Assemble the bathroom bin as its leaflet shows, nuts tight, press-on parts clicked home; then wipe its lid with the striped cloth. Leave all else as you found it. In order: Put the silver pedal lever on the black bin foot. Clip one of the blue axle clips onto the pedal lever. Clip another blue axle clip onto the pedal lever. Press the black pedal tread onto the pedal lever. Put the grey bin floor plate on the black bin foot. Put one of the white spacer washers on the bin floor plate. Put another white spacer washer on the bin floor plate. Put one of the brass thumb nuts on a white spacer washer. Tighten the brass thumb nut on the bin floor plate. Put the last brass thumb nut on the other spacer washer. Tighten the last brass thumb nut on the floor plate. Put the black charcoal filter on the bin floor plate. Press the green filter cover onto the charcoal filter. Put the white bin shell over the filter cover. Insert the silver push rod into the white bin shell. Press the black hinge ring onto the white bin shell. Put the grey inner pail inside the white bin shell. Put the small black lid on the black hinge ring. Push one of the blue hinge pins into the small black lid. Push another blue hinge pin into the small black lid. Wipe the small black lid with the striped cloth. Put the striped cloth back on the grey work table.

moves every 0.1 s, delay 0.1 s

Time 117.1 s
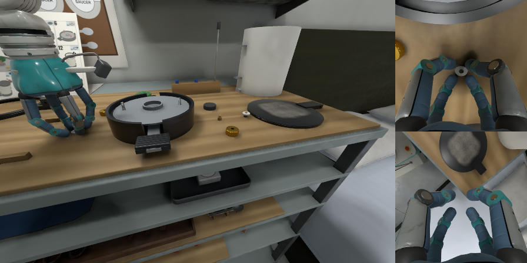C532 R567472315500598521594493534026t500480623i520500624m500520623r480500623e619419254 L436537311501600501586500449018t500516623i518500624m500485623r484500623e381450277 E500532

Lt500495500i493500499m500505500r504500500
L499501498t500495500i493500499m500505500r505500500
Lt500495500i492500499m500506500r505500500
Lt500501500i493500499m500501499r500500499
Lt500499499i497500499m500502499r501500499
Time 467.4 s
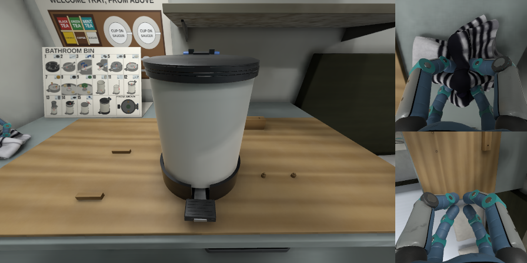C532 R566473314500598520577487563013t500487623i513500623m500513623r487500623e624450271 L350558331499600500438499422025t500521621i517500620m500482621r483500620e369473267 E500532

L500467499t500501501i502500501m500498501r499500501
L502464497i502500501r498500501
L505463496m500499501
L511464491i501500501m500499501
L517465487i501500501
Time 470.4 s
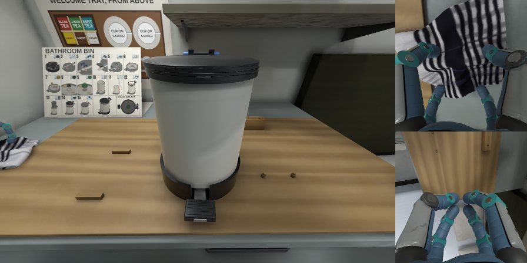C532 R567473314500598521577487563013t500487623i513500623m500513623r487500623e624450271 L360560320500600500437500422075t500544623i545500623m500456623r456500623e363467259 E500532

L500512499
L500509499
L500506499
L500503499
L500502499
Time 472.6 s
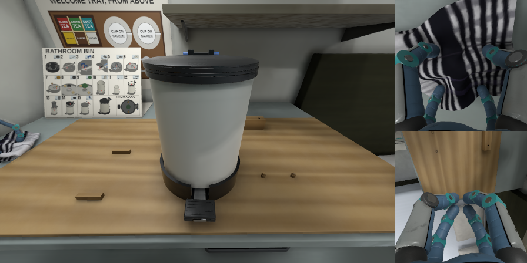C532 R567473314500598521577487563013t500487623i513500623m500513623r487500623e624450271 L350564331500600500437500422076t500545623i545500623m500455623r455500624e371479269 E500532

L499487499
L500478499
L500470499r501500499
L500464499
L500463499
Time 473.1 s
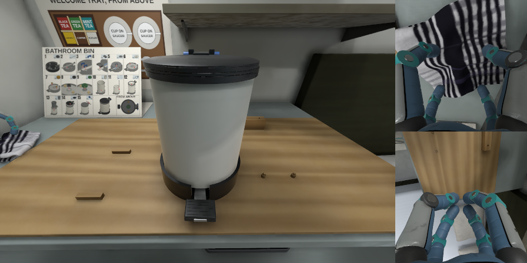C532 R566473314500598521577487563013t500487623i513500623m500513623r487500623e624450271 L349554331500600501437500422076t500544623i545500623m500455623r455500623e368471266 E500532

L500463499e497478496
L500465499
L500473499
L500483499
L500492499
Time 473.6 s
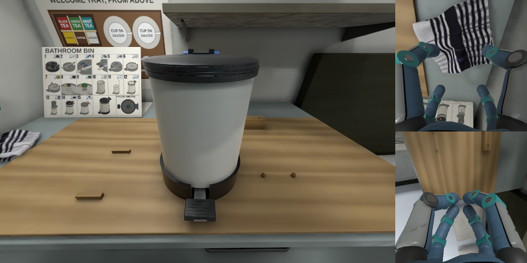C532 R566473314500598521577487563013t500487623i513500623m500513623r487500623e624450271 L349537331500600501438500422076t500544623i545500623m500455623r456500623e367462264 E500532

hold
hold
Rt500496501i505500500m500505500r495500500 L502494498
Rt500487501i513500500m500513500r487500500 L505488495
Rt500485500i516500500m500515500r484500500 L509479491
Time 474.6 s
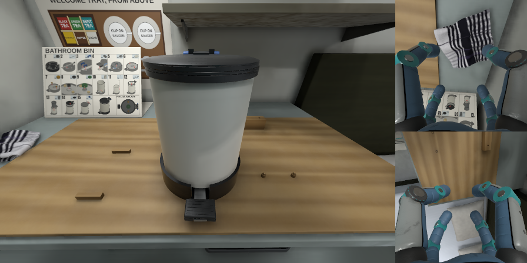C532 R566473314500598520577487563044t500471623i529500623m500529623r471500623e624450271 L359520324500600501438501422076t500544623i545500623m500455623r456500623e362450251 E500532

L526473478
L527473477
L526474478
L524476480
L518482485
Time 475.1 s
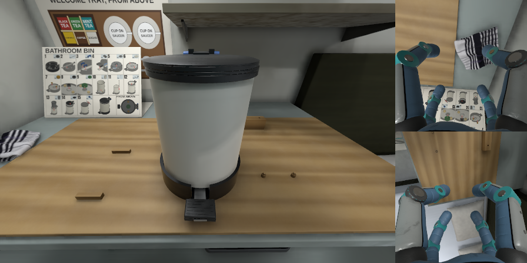C532 R566473314500598520577487563045t500471623i529500623m500529623r471500623e624450271 L373506312500600501438501422076t500544623i545500623m500455623r456500623e360445240 E500532

L511489490
L505494495
L501497498500500500500
L500499500
hold
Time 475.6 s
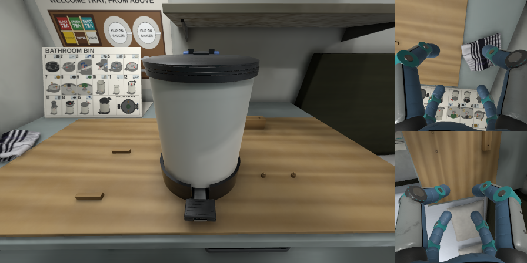C532 R566473314500598521577487563045t500471623i529500623m500529623r471500623e624450271 L377502309500600500438501422076t500544623i545500623m500455623r456500623e359445239 E500532

hold
hold
hold
hold
hold
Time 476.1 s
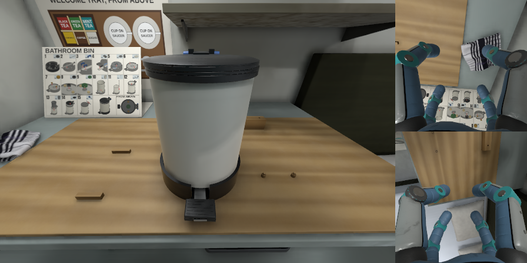C532 R566473314500598521577487563045t500471623i529500623m500529623r471500623e624450271 L377503309500600500438501422076t500544623i545500623m500455623r456500623e359445239 E500532

hold
hold
hold
hold
hold
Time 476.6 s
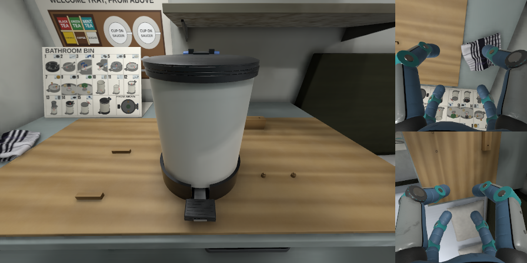C532 R567473314500598521577487563045t500471623i529500623m500529623r471500623e624450271 L377503309500600500438501422076t500544623i545500623m500455623r456500623e359445239 E500532

done
